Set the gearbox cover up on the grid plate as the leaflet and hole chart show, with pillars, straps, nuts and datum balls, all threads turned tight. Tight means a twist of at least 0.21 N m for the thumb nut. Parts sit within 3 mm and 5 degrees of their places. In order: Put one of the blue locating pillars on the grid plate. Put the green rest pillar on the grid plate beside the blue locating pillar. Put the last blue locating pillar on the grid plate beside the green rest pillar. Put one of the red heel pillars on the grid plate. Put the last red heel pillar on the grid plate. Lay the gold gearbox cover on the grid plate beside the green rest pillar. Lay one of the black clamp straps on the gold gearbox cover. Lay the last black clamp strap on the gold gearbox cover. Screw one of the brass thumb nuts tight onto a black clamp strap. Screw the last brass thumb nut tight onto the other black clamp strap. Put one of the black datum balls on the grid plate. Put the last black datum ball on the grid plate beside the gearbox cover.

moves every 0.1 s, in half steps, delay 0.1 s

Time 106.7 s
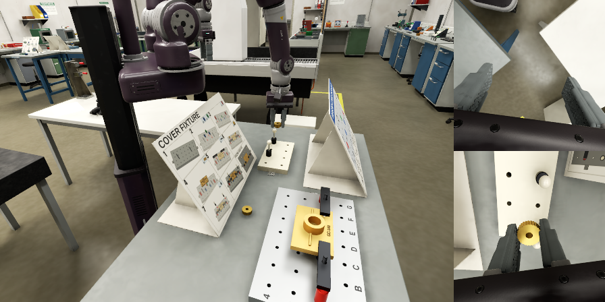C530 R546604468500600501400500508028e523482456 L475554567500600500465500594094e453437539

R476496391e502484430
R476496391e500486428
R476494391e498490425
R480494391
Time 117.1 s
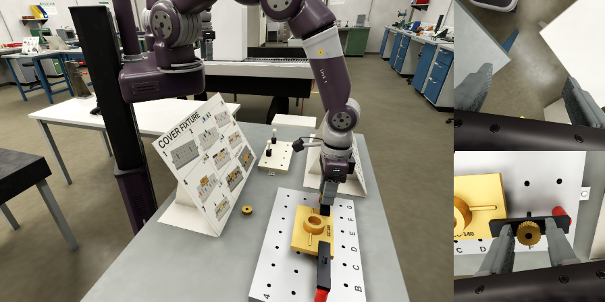C530 R564615377500600500512500599042e531499394 L475554567500600500465500594094e453437539

R498496502500388500500
R498496502500388500500
R498496500500388500500
R498496500500388500500
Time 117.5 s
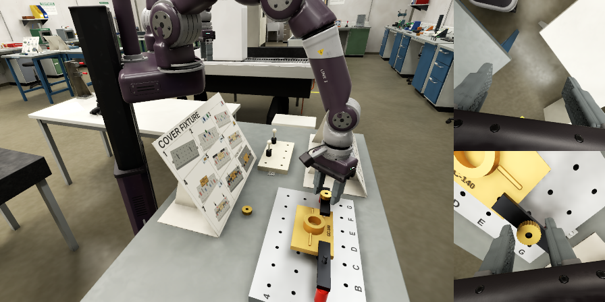C530 R564615377500600500434500575042e531499394 L475554567500600500465500594094e453438539

R498498500502388500500e494504501 Le500500500
R498498500502388500500
R498498500500388498500
R498496502500388498500
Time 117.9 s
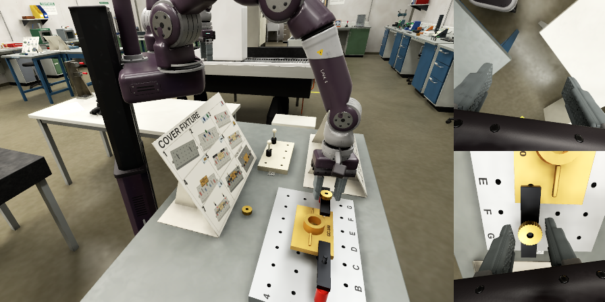C530 R564615377500600500400500502042e530499394 L475554567500600500465500594094e453438539

R498496502500388500500
R498498500500388500500
R496498500502416500500
R496498500502462500500
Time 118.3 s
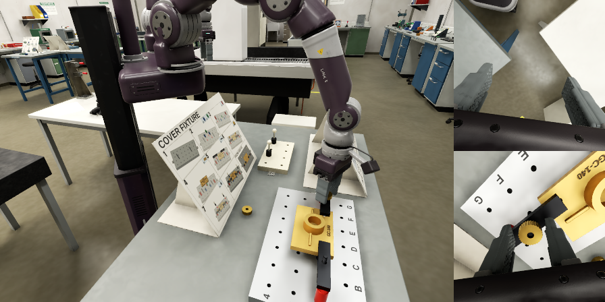C530 R564615377500600500430500429042e530499394 L475554567500600500465500594094e453438539

R498498502500492500500
hold
R498498500500500500460
R498498500500500500460
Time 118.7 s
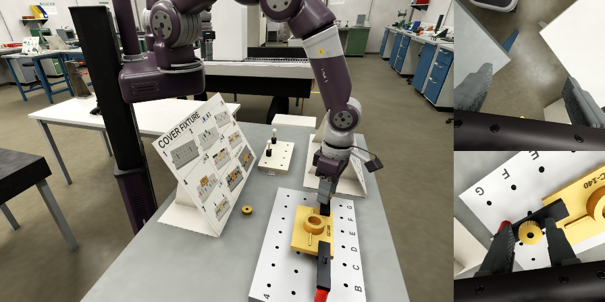C530 R564615377499600500436500423042e530499394 L475554567500600500465500594094e453438539

R498498500500502500462
hold
hold
R498498502500528498500
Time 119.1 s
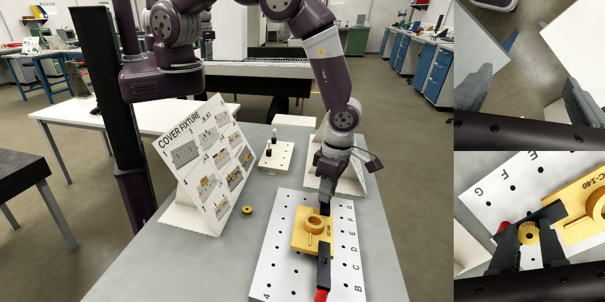C530 R564615377499600500436500423028e530499394 L475554567500600500465500594094e453438539

R498498502498572498500
R498498502498602500500
R498498502500612500500
R500498502500614500500
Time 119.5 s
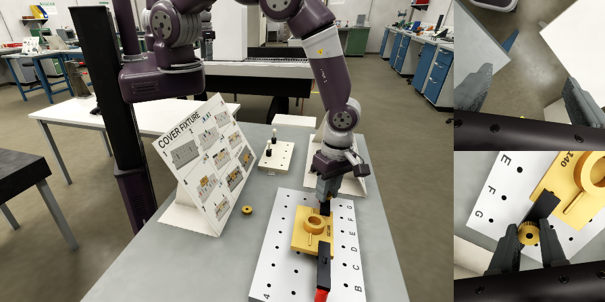C530 R564615377500600500405500468028e530499394 L475554567500600500465500594094e453438539

R500498502500614500500
R500498502500612500500
R500498502500612500500
R500498502498612500500
